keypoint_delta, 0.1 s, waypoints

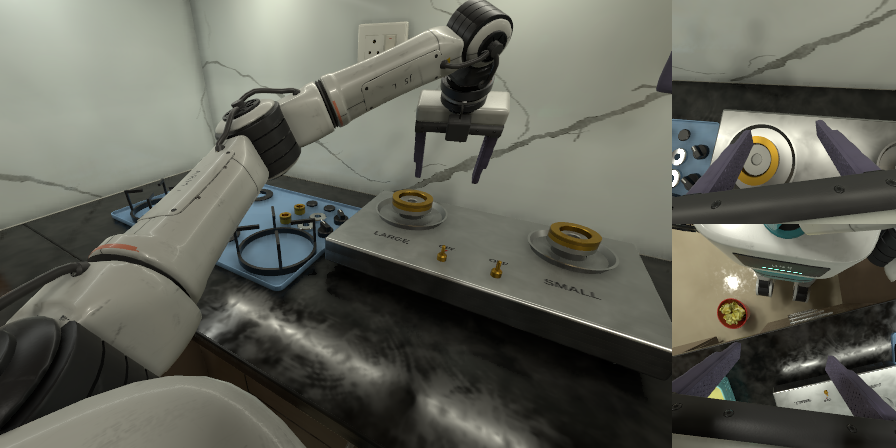R 173 0 69, 0 100 0, -59 0 81, 128. L 217 195 567, 16 86 49, 95 0 -32, 95. Base. Head 54 29. Camera 353, 0 48 88, 100 0 0

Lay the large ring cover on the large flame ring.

R500500500499500499500501499 L462507527491500516485499495 B500500500 E499500
